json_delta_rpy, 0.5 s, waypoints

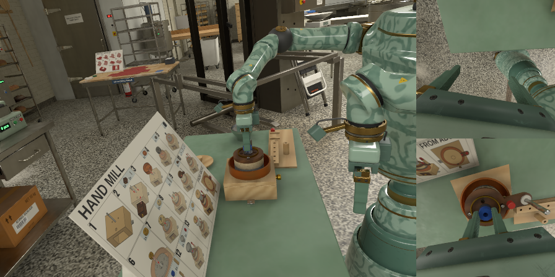R 527 -40 163, 0 0 -100, -13 -99 0, 27. L 334 331 219, 0 0 -100, -39 -92 0, 108. Base. Camera 582 825 598, 8 -91 -41, -99 -2 -14

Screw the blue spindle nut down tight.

{"right": {"position": {"x": 0.5, "y": -0.7, "z": -0.6}, "rotation": {"roll": -0.1, "pitch": 0.0, "yaw": -60.7}, "grip": 0.15}, "left": {"position": {"x": 0.3, "y": 0.0, "z": -0.1}}, "base": {"forward": -0.1, "left": 0.2, "turn_left": 0.0}}
